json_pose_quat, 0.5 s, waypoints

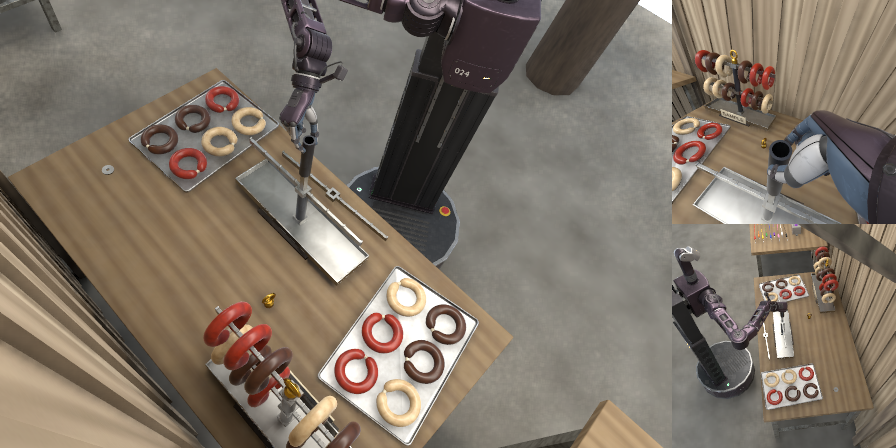R 429 -341 336, 29 44 -85, 84 -54 0, 12, tips 13 22 105, 13 56 105, 5 38 52, -9 36 47, -18 35 43. Base. Camera 1097 -230 1158, -51 -1 -86, -22 97 12
{"arm": {"position": [0.429, -0.341, 0.336], "rotation": [0.129, -0.844, -0.461, -0.241], "gripper": 0.012, "thumb": [0.013, 0.022, 0.105], "index": [0.013, 0.056, 0.105], "middle": [0.005, 0.038, 0.052], "ring": [-0.009, 0.036, 0.047], "little": [-0.018, 0.035, 0.043]}, "base": [0.000, 0.000, 0.000]}

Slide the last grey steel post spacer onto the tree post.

{"arm": {"position": [0.429, -0.341, 0.272], "gripper": 0.000, "thumb": [0.015, 0.040, 0.099], "index": [0.015, 0.039, 0.100], "little": [-0.018, 0.034, 0.043]}}
